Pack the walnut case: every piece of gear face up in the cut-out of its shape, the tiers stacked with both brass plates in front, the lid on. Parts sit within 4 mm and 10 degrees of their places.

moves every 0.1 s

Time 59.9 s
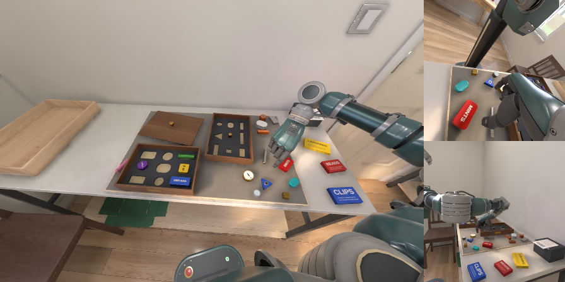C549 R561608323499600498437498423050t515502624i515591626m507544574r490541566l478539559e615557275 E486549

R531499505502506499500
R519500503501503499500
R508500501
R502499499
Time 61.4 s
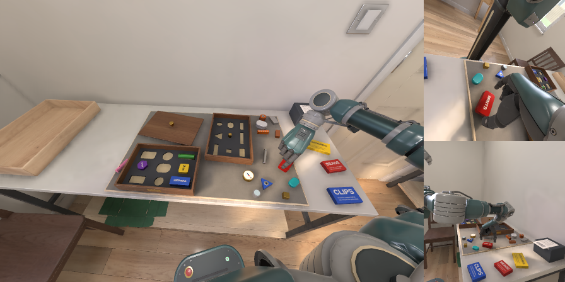C549 R572617325500600500430500428050t515502624i515591626m507544574r490541566l478539559e616557272 E486549

R499517499t501508500i501494500m500500499r500500499l501501499
R500509498t500501500i500498500m500500501r500499500l501500500
Rt500506500i500496500m499500500
Rt500497500i500502500r500500501
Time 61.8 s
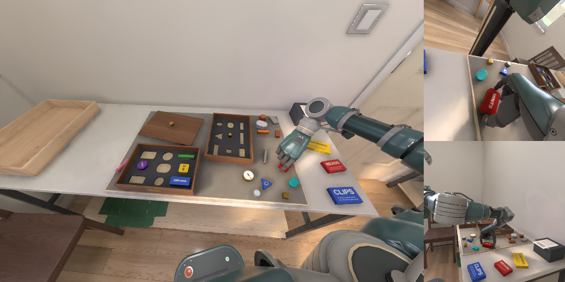C549 R572622325500600500430500428044t515506624i515588626m507544574r490540566l479539559e616558272 E486549

Rt500502500i500500499
Rt500504500i500494500
Rt500506500i500490500
R499499499t500504500i500495500
Rt500502500i500499500
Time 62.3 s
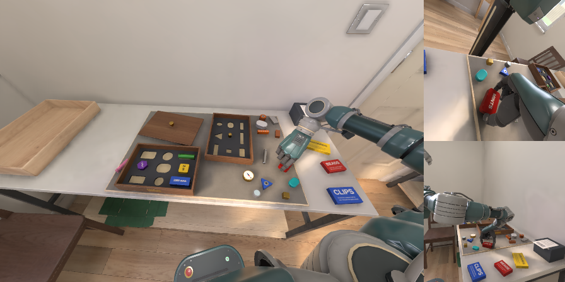C549 R572622325500600501430500428039t515509625i515583626m506544574r490540566l479539559e616558272 E486549

Rt501509500i501493500m501500498r500500498l500501499
Rt501516499i501485499m501500497r500500497l500500497
Rt501517498i502483498
Rt500518498i501482498m500500497r500500497l501500497
Rm500500497r500500497
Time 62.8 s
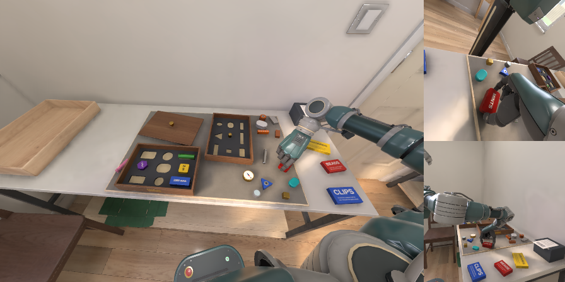C549 R572622325500600501430500428037t515511625i515582626m507544571r490540563l479539557e616558272 E486549

Rt501518498m500500497l501501498
Rm500500497r500500497l500500498
hold
R499498499m500500497r500500497l500500498
R499494499
